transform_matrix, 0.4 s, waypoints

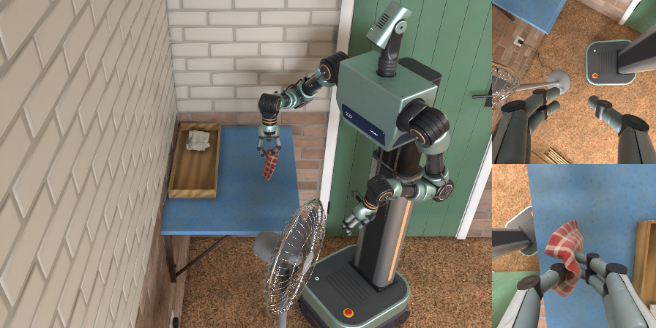R 341 -290 1000, 7 9 -99, 85 -53 1, 0, tips 0 -9 145, 12 8 146, -12 6 146. L 274 180 942, 10 -26 -96, -99 7 -12, 42, tips 0 30 146, 12 -29 146, -12 -29 147. Base. Camera 1309 1116 2322, -41 -66 -63, -85 53 -1
right matrix: 0.521 0.850 0.074 0.341 0.845 -0.526 0.094 -0.290 0.119 0.013 -0.993 1.000; gripper: 0.000; thumb: 0.000 -0.009 0.145; index: 0.012 0.008 0.146; middle: -0.012 0.006 0.146
left matrix: -0.098 -0.990 0.100 0.274 -0.964 0.070 -0.255 0.180 0.246 -0.121 -0.962 0.942; gripper: 0.042; thumb: 0.000 0.030 0.146; index: 0.012 -0.029 0.146; middle: -0.012 -0.029 0.147
base: 0.000 0.000 0.000

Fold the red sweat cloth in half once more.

right matrix: 0.801 0.594 0.076 0.344 0.584 -0.803 0.115 -0.283 0.129 -0.048 -0.990 0.999; thumb: 0.000 0.000 0.140; index: 0.012 0.001 0.143; middle: -0.012 0.000 0.143
left matrix: -0.098 -0.990 0.100 0.274 -0.964 0.070 -0.256 0.180 0.246 -0.122 -0.962 0.942; thumb: 0.000 0.030 0.145
